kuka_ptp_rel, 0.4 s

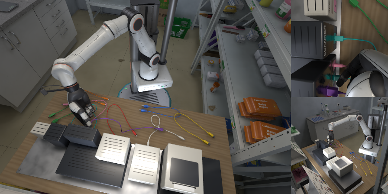R joints 62 21 89 13 80 50, 520 -446 111, 83 42 -36, -24 -30 -92, 18, tips 21 39 176, 21 94 178, 9 62 105, -14 57 94, -30 56 84. Torso joints 343. Base. Camera 866 -269 810, -54 18 -82, 23 97 5

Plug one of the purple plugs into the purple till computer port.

PTP_REL {A1 -4.93, A2 -5.74, A3 4.01, A4 -9.41, A5 -10.64, A6 6.70}
GRIP(18.6)
